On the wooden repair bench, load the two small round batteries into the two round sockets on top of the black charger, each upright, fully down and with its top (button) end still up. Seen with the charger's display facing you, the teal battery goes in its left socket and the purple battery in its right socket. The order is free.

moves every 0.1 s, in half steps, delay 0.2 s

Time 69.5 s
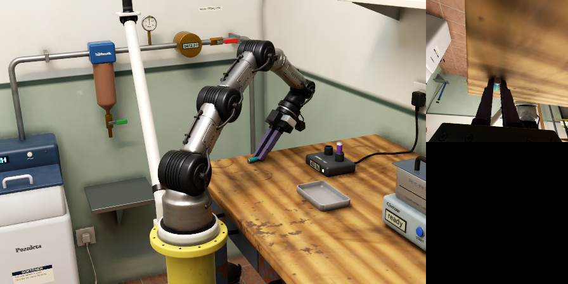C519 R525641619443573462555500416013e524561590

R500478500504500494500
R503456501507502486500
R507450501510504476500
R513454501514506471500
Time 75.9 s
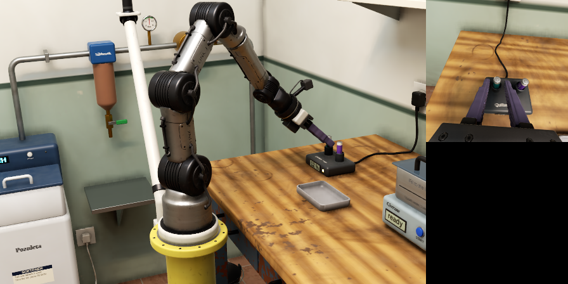C519 R574627607570568522530500405031e498534551

R468454490498500505509
R460436486496500510500
R460434486494500518540
R465438489492502523538
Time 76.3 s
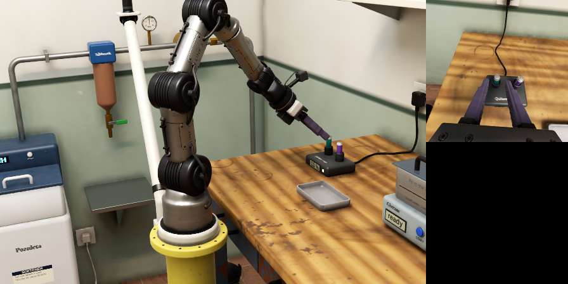C519 R568617605567571521530500405040e492528545

R468444491493500525527
R471452493493498520500
R479462496495500515500
R488480498
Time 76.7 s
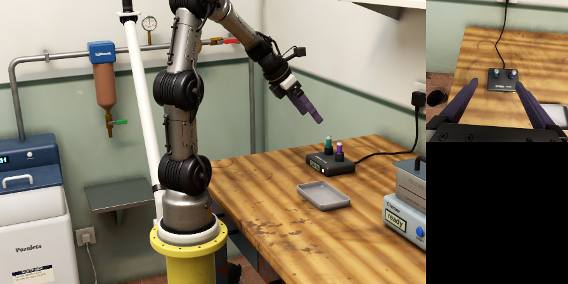C519 R560604603555582517530500405080e488522538

hold
hold
hold
hold
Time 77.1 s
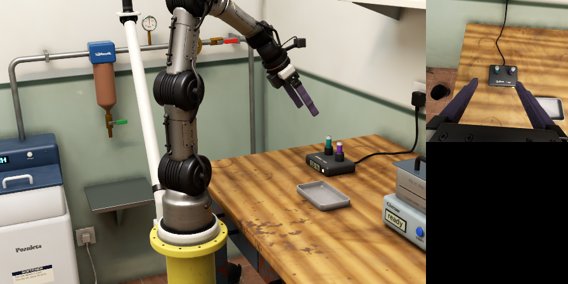C519 R559602603552584516529500404080e487522537

hold
hold
hold
hold
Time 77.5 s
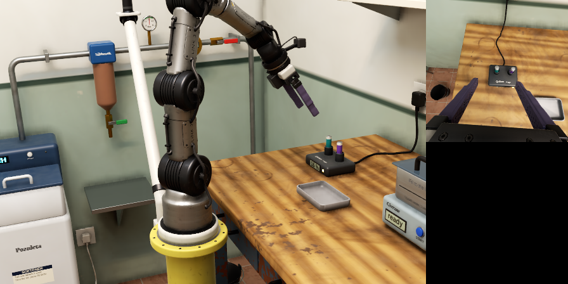C519 R559602603552584516529500404080e487522538

hold
hold
hold
hold
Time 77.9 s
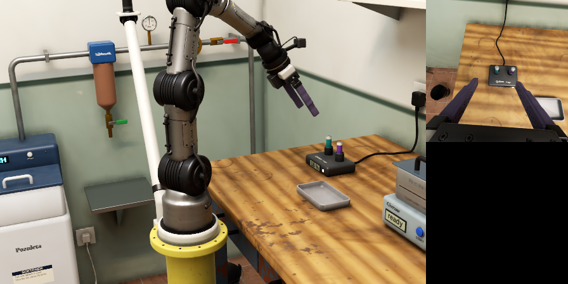C519 R559602603552584516529500404080e487522538

hold
hold
hold
hold
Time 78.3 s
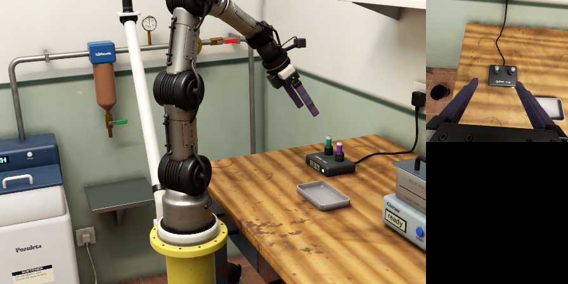C519 R559602603552584516529500404080e487522538

done
